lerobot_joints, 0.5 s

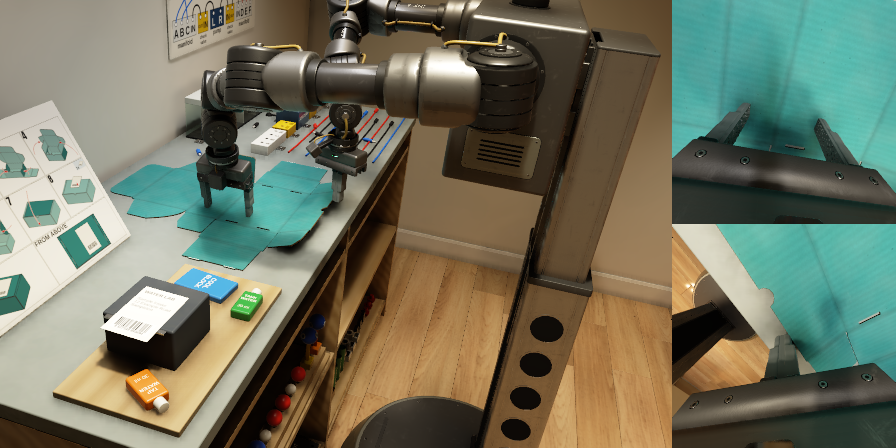R joints 89 10 -115 119 -68 -12 125, 377 -94 38, -1 0 -100, 95 -31 0, 0. L joints 84 2 -113 60 -57 12 62, 597 27 16, 0 -20 -98, -100 0 0, 90. Torso joints 795. Base. Camera 49 1160 663, 22 -85 -47, -95 -29 8
{"right_j1.pos": 89.3, "right_j2.pos": 9.9, "right_j3.pos": -114.9, "right_j4.pos": 118.8, "right_j5.pos": -68.2, "right_j6.pos": -11.8, "right_j7.pos": 124.9, "right_grip.pos": 0, "left_j1.pos": 84.2, "left_j2.pos": 1.9, "left_j3.pos": -112.6, "left_j4.pos": 60.2, "left_j5.pos": -56.9, "left_j6.pos": 11.7, "left_j7.pos": 62.4, "left_grip.pos": 82, "t1.pos": 794.6, "forward.pos": 0.0, "left.pos": 0.0, "turn_left.pos": 0.0}

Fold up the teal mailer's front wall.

{"right_j1.pos": 93.9, "right_j2.pos": 14.2, "right_j3.pos": -112.7, "right_j4.pos": 111.4, "right_j5.pos": -65.6, "right_j6.pos": -4.4, "right_j7.pos": 107.7, "right_grip.pos": 0, "left_j1.pos": 82.8, "left_j2.pos": 1.1, "left_j3.pos": -113.6, "left_j4.pos": 57.8, "left_j5.pos": -55.7, "left_j6.pos": 12.1, "left_j7.pos": 61.0, "left_grip.pos": 82, "t1.pos": 795.4, "forward.pos": 0.0, "left.pos": 0.0, "turn_left.pos": 0.0}
